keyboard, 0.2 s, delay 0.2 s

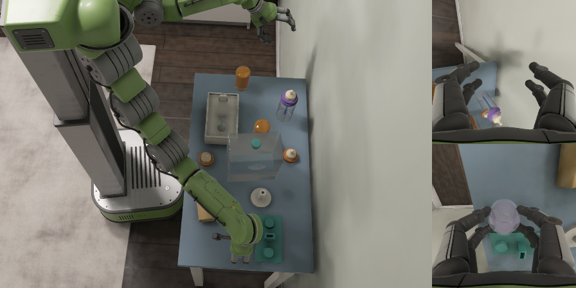R 96 1373 263, 0 100 0, 6 0 100, 42, tips 18 -29 147, 18 29 146, -18 29 147, -18 -28 147. L 250 1201 1011, 63 77 -1, 77 -63 5, 85, tips 19 51 146, 18 -50 147, -18 -50 147, -18 50 147. Base. Camera 1407, 1 91 42, 100 -1 0

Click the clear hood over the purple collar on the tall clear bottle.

R> r14 w1 x19 thumb 1 -9 6 index 0 10 11 middle 0 10 11 ring 0 -10 11
